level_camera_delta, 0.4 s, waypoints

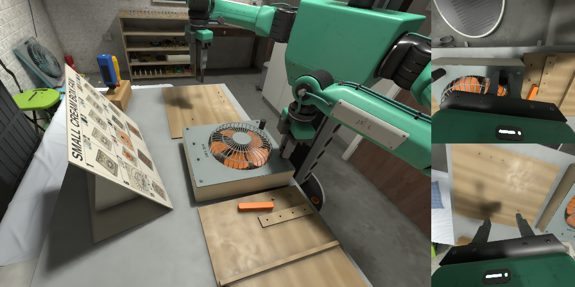R -48 286 795, 0 100 0, 65 0 -76, 58. L 243 399 432, 0 100 0, 10 0 -99, 18. Base. Camera 1302, 5 66 75, 100 -8 0

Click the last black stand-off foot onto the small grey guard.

R500500500 L500503501500500501482 B500500500
